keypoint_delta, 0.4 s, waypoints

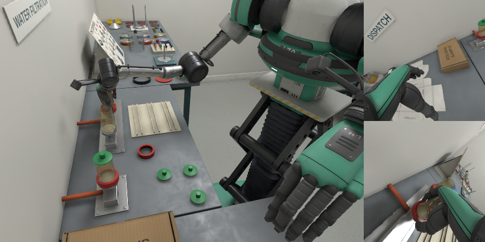R -277 497 749, 6 100 6, -52 -2 85, 53, tips 14 12 124, 21 80 125, 3 81 125, -12 74 122, -28 77 109. L 190 298 207, 0 100 -1, 82 1 57, 96, tips 15 12 123, 21 -106 124, 4 -106 125, -13 -107 122, -28 -104 102. Camera 585, 2 60 80, 100 -3 0

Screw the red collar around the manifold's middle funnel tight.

R500497500499501504501501495t500499500i500501500m500501500r500501500l500500500 L500500500
